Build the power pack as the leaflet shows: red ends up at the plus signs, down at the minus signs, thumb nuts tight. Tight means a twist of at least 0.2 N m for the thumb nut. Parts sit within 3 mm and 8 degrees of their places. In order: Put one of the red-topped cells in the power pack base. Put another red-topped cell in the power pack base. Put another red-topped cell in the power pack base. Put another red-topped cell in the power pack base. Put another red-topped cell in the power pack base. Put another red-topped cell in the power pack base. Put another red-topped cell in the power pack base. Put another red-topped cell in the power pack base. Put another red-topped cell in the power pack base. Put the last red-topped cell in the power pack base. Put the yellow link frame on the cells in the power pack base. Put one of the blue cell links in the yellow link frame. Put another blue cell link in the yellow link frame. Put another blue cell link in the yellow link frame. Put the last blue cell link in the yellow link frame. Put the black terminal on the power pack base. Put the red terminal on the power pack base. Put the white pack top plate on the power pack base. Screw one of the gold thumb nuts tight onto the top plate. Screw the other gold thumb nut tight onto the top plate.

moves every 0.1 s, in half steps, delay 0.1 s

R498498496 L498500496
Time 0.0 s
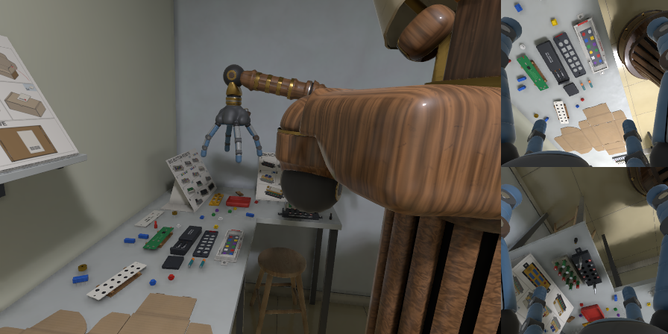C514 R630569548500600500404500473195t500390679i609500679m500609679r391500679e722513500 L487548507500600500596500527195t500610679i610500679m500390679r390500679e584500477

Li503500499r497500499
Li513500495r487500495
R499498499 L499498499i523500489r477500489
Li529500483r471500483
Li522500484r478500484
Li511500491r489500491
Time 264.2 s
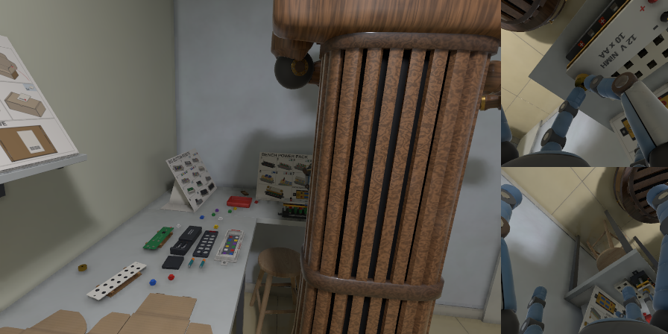C514 R690569556500600500400500508195t500390679i609500679m500609679r391500679e766479490 L591611574500600501403500523005t500513679i646500657m500488678r354500657e644481508

Lm506484507e499508501
hold
Lm506483507
L497508494499502501500
L497502494
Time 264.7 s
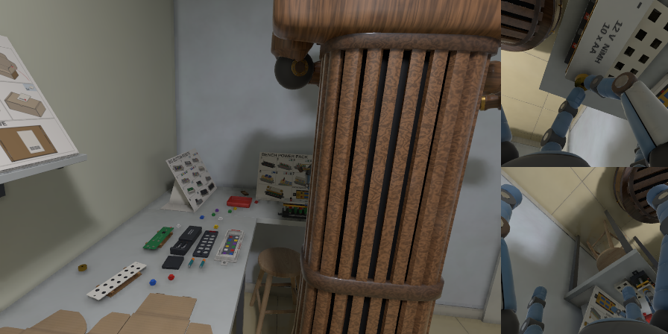C514 R690569556500600500400500508195t500390679i609500679m500609679r391500679e766479490 L591611574501600501410500543005t500513679i646500657m500488678r354500657e644481508

L498496493499494501500m506483507
L498496493500458500500m504485507e497472519
L497498497500418500500m498502500
L497498500500400500500m495512495e491454543
L497498500500398500500m495513494e488450543
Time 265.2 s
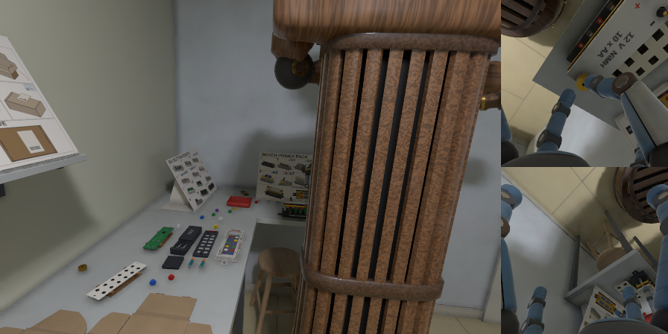C514 R690568556500600500400500508195t500390679i609500679m500609679r391500679e766479490 L591611573500600500401500513020t500513679i646500657m505473685r354500657e644476512

L499498499500398500500m497508496
L497500497500398500500m499504498e481454548
L497498497500398500500
L499498499499398499500e477456549
L499500499499398499500e475460548
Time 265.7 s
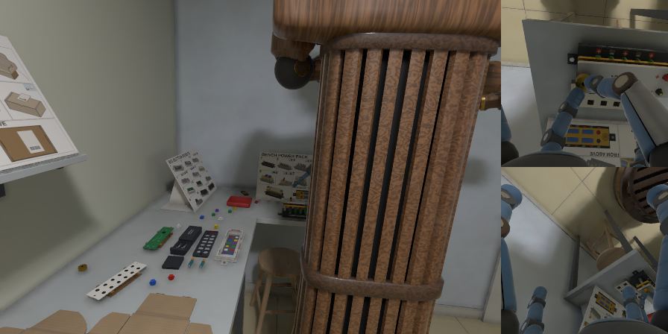C514 R690569557500600500400500508195t500390679i609500679m500609679r391500679e767479490 L590611574500600501434500425007t500513679i646500657m500487679r354500657e639463523

L499500499500398500500e471460549
L497500497500400500500
L499498499500404500500
L498498496499408499500e487486520
L497498497501408499500e499502501
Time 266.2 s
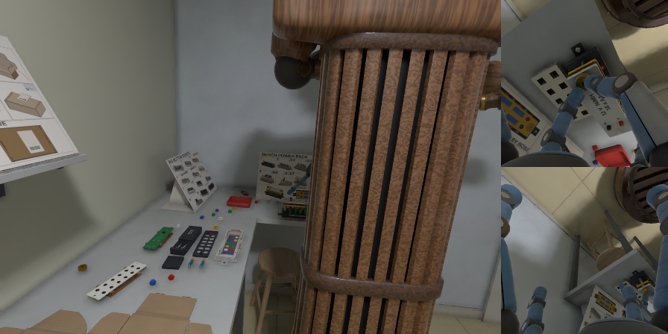C514 R690569557500600500400500508195t500390679i609500679m500609679r391500679e767479490 L591611574500600500524500403007t500513679i646500657m500487679r354500657e632453535

L497500497500408500500e501504499
L500500497500406500500e500502500
L499500499500406500500e499498504
L497500497500408500500e500502500
L497500497501408499500e500504500
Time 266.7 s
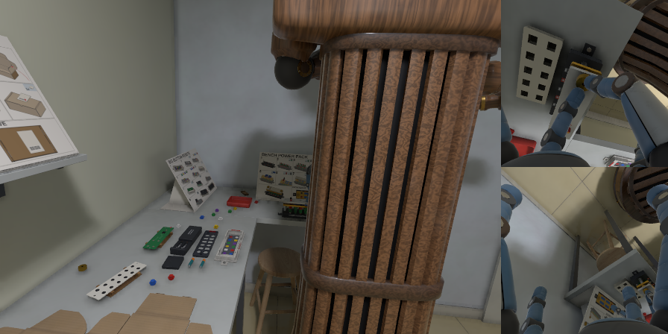C514 R690568556500600500400500508195t500390679i609500679m500609679r391500679e767479490 L591611574500600500591500458007t500513679i646500657m500487679r354500657e632452536

L497500497501408499500e501504499
L499498499500406500500e500502500
L497500497500406500500e500504500
L497498497501408499500e500500500
L499498499501408499500e500500500
